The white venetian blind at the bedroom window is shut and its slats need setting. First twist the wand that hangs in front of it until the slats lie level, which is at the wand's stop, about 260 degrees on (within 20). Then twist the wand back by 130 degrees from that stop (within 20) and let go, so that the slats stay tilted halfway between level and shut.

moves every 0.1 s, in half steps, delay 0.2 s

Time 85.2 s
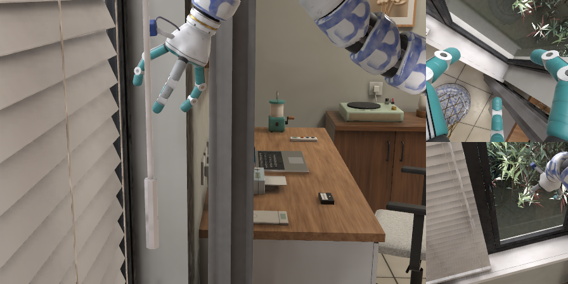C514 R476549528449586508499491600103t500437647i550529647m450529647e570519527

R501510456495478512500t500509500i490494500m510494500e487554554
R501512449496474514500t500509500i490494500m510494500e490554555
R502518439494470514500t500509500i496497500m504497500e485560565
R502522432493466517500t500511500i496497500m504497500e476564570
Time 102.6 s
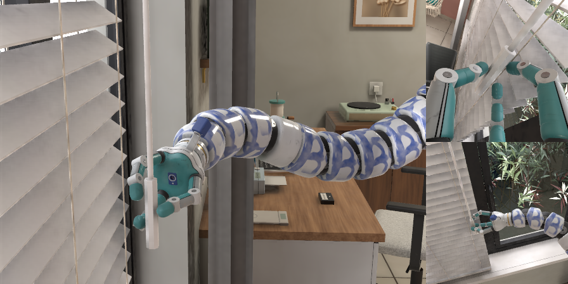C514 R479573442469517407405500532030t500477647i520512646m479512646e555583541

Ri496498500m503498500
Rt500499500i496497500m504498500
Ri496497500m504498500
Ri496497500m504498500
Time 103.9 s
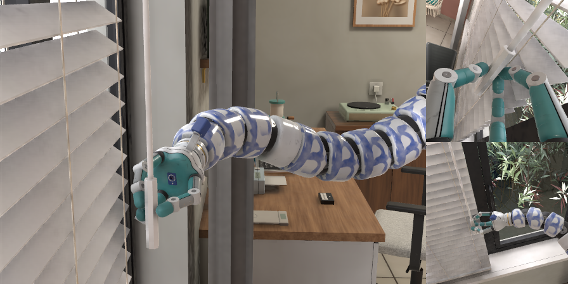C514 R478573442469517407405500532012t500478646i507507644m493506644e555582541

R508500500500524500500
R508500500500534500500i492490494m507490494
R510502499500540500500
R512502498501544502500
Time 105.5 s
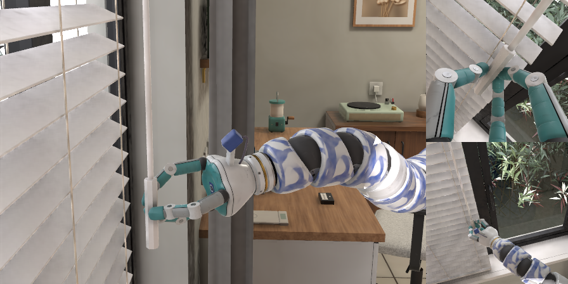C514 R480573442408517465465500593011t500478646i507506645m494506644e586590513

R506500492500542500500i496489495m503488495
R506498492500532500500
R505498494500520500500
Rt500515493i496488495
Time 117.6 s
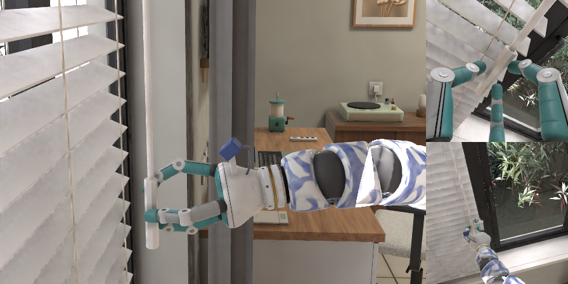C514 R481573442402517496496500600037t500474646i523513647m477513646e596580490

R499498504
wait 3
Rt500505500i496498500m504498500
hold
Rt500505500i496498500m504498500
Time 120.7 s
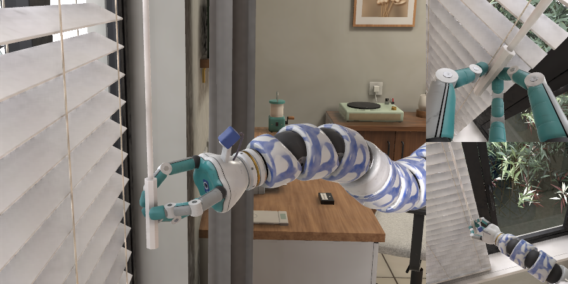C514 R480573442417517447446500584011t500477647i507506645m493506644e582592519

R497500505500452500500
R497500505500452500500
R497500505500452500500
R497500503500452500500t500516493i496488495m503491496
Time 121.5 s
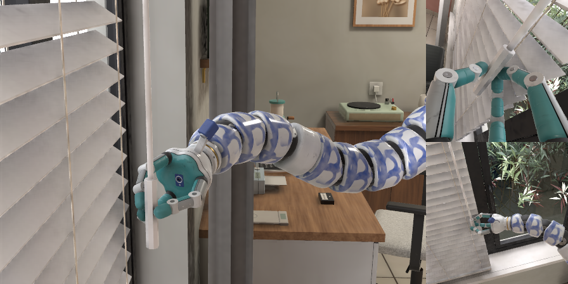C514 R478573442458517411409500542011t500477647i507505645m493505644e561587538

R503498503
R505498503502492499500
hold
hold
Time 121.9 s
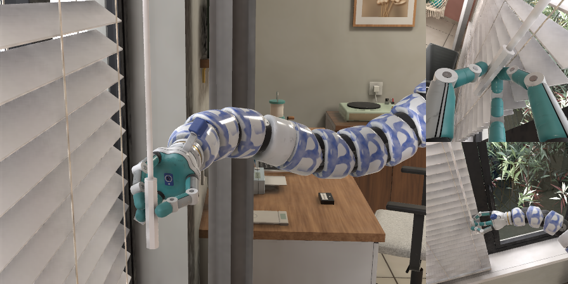C514 R478573442472516405404500528011t500477647i507505644m492505644e553581541

R506500505t500513494i498492497m503495497
R506498506t500504498i499497499m500498499
R508498512t500499500i501500500m499500500
R513496521t500497500i503501500m497501500
R526494542t500495500i505501500m496501500
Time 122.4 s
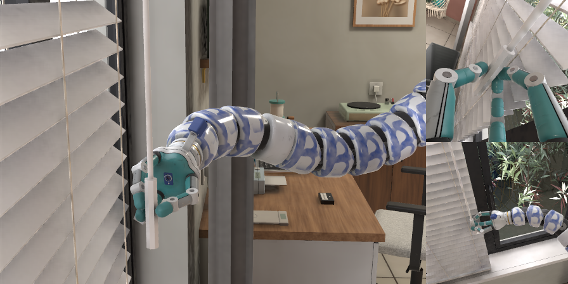C514 R478573442473517405404500527012t500477647i507506645m492506645e552581542

R537492558t500488500i520509501m483509501
R553488563t500493500m484509502
R568490559t500498500i514507501e537544553
R578490549m494503501
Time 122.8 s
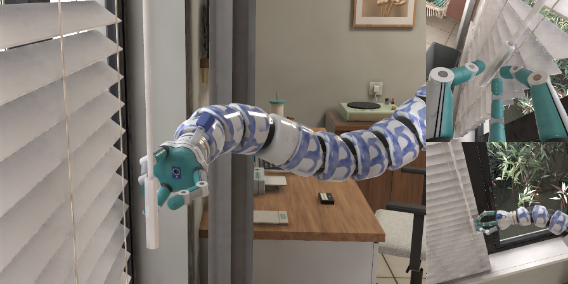C514 R481572449472517405404500528025t500470647i513508645m486508645e555584546

R583490539
R589496531m498501500
R589494525
R577498520
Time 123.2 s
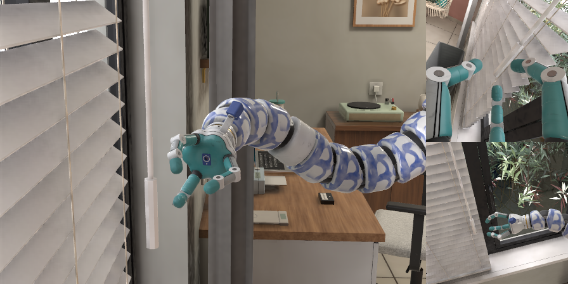C514 R494570458472518406404500528046t500468647i527515646m474515647e562592555

R559498513
R533496506
R515502502
hold
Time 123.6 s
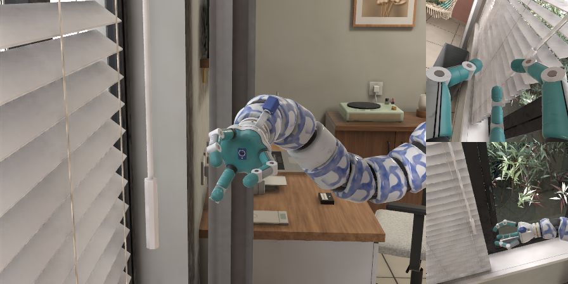C514 R508569463472517406404499528047t500468647i527515646m472516646e571598559

hold
hold
hold
hold
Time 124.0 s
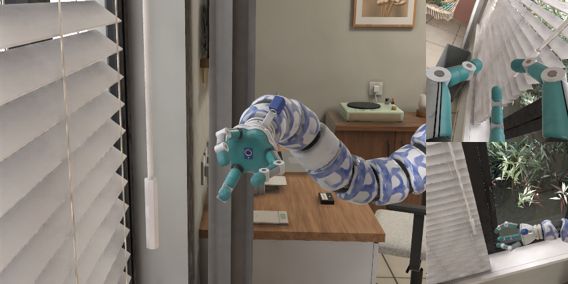C514 R510569463473517405404500527047t500468647i527515646m472516646e572599559

R501502498
hold
hold
hold
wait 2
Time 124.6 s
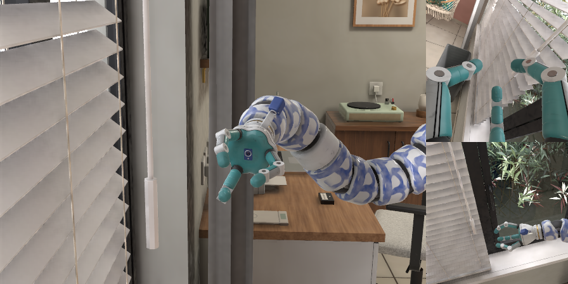C514 R510569463473517405404500527047t500468647i527515646m472516646e572599559

hold
hold
hold
hold
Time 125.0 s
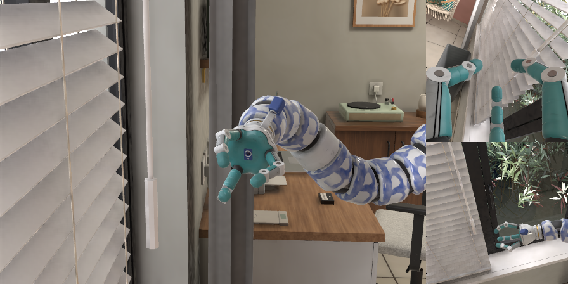C514 R510569463473517405404500527047t500468647i527515646m472516646e572599559

hold
hold
hold
hold
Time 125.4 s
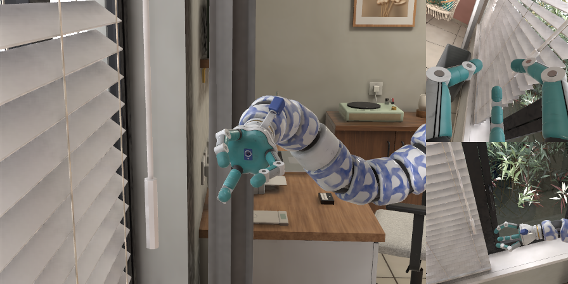C514 R510569463473517405404500527047t500468647i527515646m472516646e572599559

done
